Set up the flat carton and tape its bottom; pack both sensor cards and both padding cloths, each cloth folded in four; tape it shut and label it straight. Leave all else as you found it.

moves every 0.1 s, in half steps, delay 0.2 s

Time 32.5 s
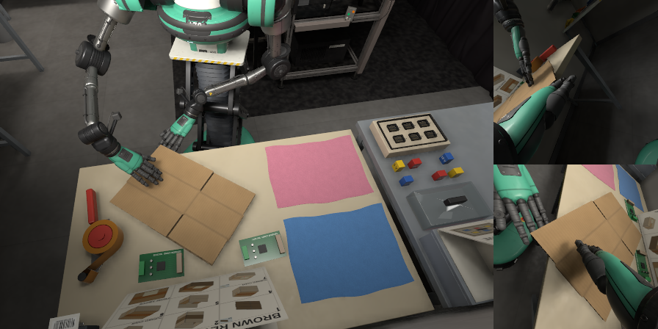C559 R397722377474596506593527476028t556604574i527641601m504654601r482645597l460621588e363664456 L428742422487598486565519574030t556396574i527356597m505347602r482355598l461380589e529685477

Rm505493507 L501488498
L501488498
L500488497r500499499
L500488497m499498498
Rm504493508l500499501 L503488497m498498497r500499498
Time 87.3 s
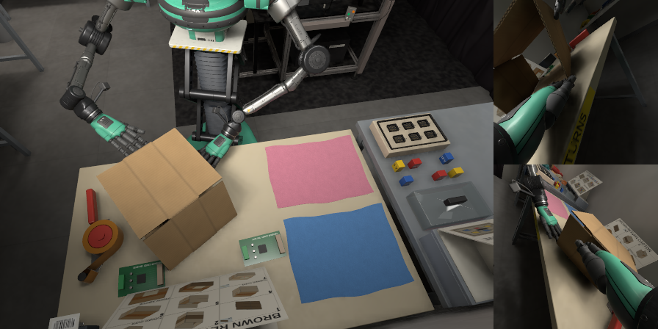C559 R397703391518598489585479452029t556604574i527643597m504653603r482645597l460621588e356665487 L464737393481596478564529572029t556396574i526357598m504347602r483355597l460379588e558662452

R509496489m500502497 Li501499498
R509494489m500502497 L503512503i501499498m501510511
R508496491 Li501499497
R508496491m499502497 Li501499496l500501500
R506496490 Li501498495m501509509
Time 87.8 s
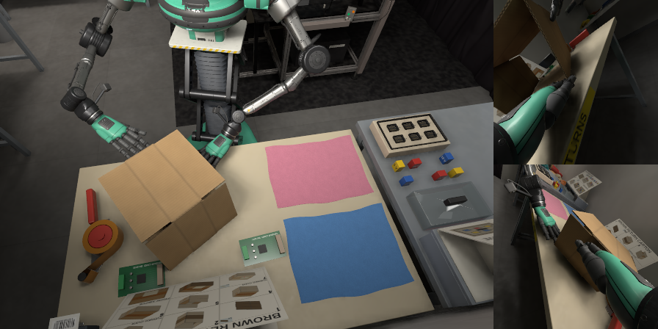C559 R399702389518598489585479452029t556604574i527643597m505653603r482645598l460621588e357666485 L464737393481596478564529572029t556396574i527357598m504347602r483355597l460379588e558661452

R506496490m500503497 L503510503i500497494m501510510l500498497
R509496489m500502498 L503510503i499500500l499496495
R509496489m500502497 Li499502504m501509509
R509498489m500502497 L503512503i500502504
R508498491
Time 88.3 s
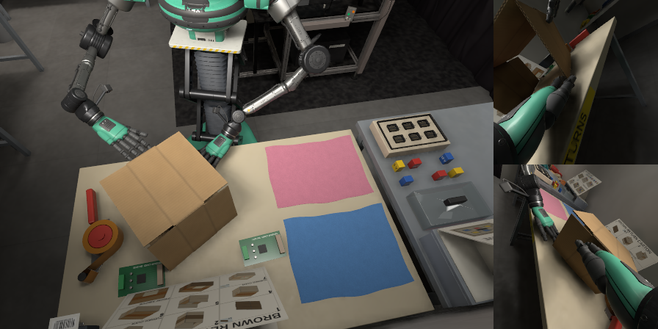C559 R400701387518598489585479452029t556604574i527643597m504653603r482645598l460621588e358666483 L464737393481596479564529572031t556396574i527355593m504346602r483355597l461380589e558661452

R508498491m499502498l500499501 Lm500510510
R508498491l500502497
R509498489
R508498488 Lm500511510
R508500488m499502498
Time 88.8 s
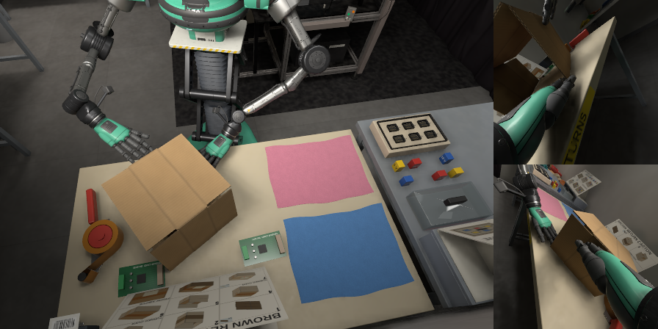C559 R402701384518598489585479452029t556604574i527643597m504653602r482645598l461619590e359666480 L464738393481596479564529572030t556396574i527356596m504346602r483355597l460380589e558661452

R508500491
R508498491m499503497
R509498489 Lm501512511
R509500489501500498500
R509500489m500503497 Lm501512512
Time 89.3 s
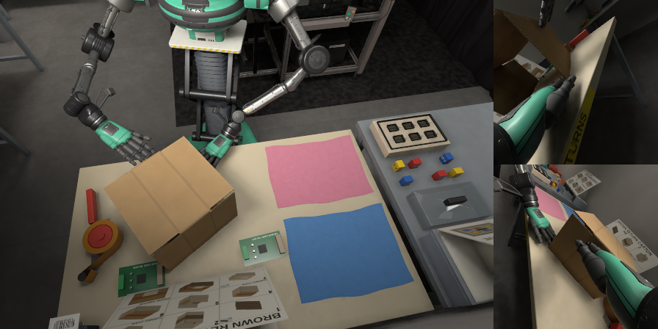C559 R404701382518598489585479452029t556604574i527643597m504653602r482645598l461621588e360666478 L464737393481596479564529572030t556396574i527356596m504347601r483355597l460380589e558661452

R509498489 Lm501512512
R508498491m500502497
R508500491m499501498
R508500491m499501498 Lm500511511
R508502488m499501499
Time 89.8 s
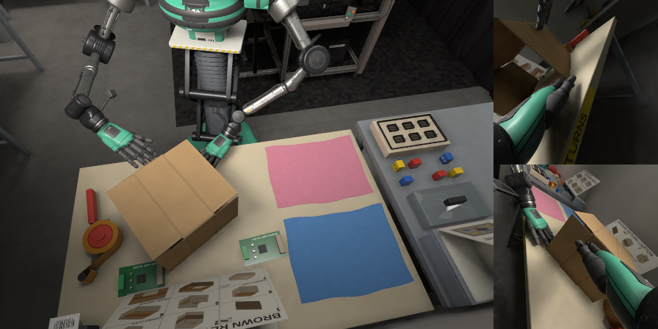C559 R406700380519598490585479452030t556604574i527643597m505655601r482645598l461621588e362666475 L464737393481596479564529572030t556396574i527356597m505347602r483355597l460380589e558661452

R508502488m499502497
R509502489m499502497
R508502491m499502496 Li500501501
R508502491m499501497
R508502488m499502497
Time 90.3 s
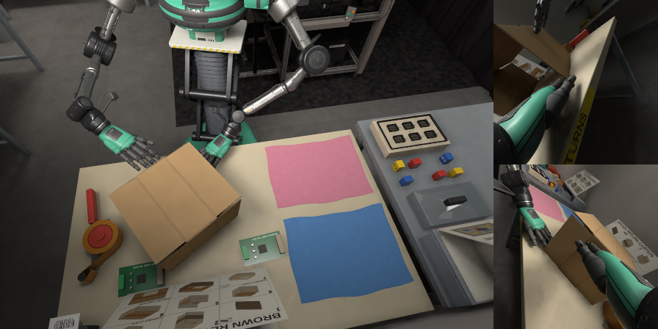C559 R409700377519598489585478452029t556604574i527643597m505653602r482645598l461621588e364666473 L464737393481596479564529572030t556396574i527356597m504347602r483355597l460380588e558661452

R508502488m499503495
R506504490m499503494 Lm501511512
R508502491m499503494
R508502491m498503493
R507502492m499504492 Lm500511511
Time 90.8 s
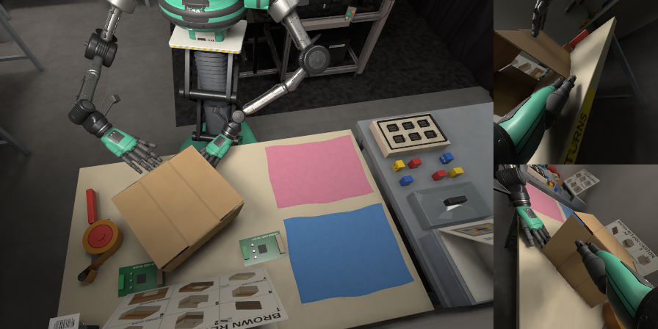C559 R410701375519598489585478452029t556604574i527643597m505653603r482645598l461621588e365666470 L464737393481596479564529572030t556396574i526357597m504346602r483355597l460380588e558661452

Rm499504491 Lm500510510
Rm499502494
Rm499502496l500499501
Rm499501499l499502497 Li501500500
Rm500501500
